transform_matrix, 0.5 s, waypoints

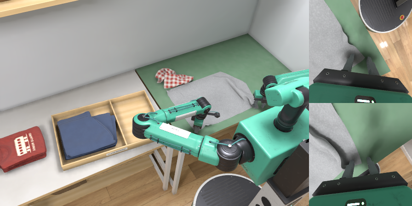R 395 -316 796, 1 1 -100, -52 -85 -1, 40. L 413 134 802, 0 0 -100, -72 70 0, 40. Base. Camera -319 820 2166, 57 -30 -76, -45 -89 3
right matrix: 0.852 -0.524 0.010 0.395 -0.524 -0.852 0.005 -0.316 0.006 -0.009 -1.000 0.796; gripper: 0.040
left matrix: -0.695 -0.719 -0.004 0.413 -0.719 0.695 -0.001 0.134 0.004 0.002 -1.000 0.802; gripper: 0.040
base: 0.000 0.000 0.000

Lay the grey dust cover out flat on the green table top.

right matrix: 0.852 -0.523 0.009 0.395 -0.523 -0.852 0.005 -0.316 0.005 -0.009 -1.000 0.791
left matrix: -0.695 -0.719 -0.005 0.412 -0.719 0.695 -0.001 0.134 0.004 0.003 -1.000 0.793
